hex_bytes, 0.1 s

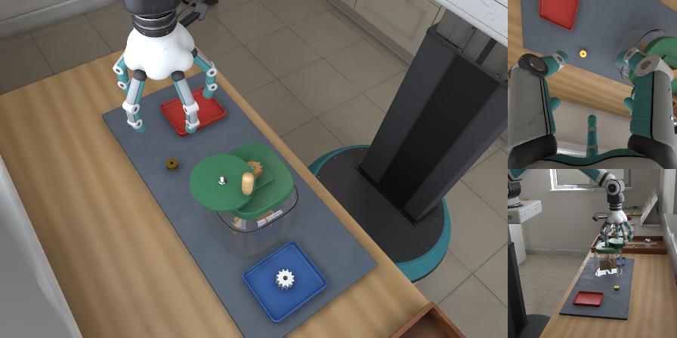R -117 500 468, -1 100 0, 4 0 -100, 120, tips 0 -69 147, 65 -21 147, 40 55 147, -40 55 147, -65 -22 147. Base. Camera 766, 5 83 55, 100 -6 0

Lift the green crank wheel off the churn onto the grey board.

8AC8CC79F8098008A93BD800800800800800800800800800800800800800800800800800800
